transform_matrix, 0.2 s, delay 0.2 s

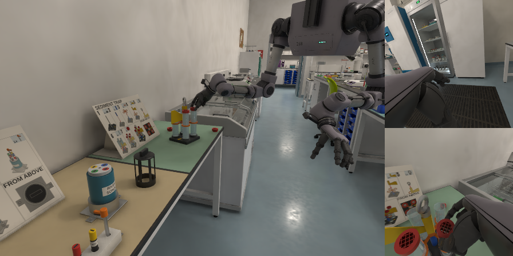R 495 -427 1000, 54 1 -84, -12 -99 -9, 24, tips 15 19 124, 23 70 125, 5 45 63, -12 43 56, -28 40 51. L 325 315 931, 44 12 -89, -16 -96 -21, 96, tips 15 12 123, 26 -105 124, 5 -106 125, -16 -106 122, -40 -102 103. Base. Camera 1110 779 1284, -43 -86 -29, -89 45 0
right matrix: 0.835 -0.121 0.537 0.495 -0.148 -0.989 0.009 -0.427 0.530 -0.087 -0.844 1.000; gripper: 0.024; thumb: 0.015 0.019 0.124; index: 0.023 0.070 0.125; middle: 0.005 0.045 0.063; ring: -0.012 0.043 0.056; little: -0.028 0.040 0.051
left matrix: 0.883 -0.163 0.441 0.325 -0.239 -0.963 0.123 0.315 0.405 -0.214 -0.889 0.931; gripper: 0.096; thumb: 0.015 0.012 0.123; index: 0.026 -0.105 0.124; middle: 0.005 -0.106 0.125; ring: -0.016 -0.106 0.122; little: -0.040 -0.102 0.103
base: 0.000 0.000 0.000

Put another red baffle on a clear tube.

right matrix: 0.835 -0.120 0.537 0.495 -0.148 -0.989 0.009 -0.425 0.530 -0.087 -0.843 1.000; gripper: 0.027; thumb: 0.016 0.016 0.124; index: 0.023 0.072 0.125; little: -0.028 0.041 0.050
